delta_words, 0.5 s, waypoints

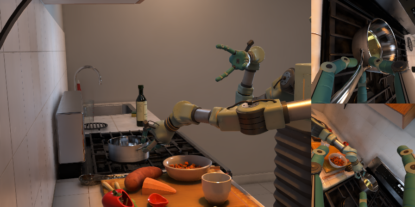R 296 72 1564, -68 11 -73, -74 -9 67, 142, tips 0 -82 147, 71 41 147, -71 41 147. L -48 384 1443, -63 62 47, -47 -78 41, 27, tips 0 21 145, 16 -13 145, -17 -13 146. Camera 1386, 0 15 99, 100 3 0

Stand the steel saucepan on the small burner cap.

R right 0 L right 0 tipaway 0 open 30t500514501i515495502m486495500
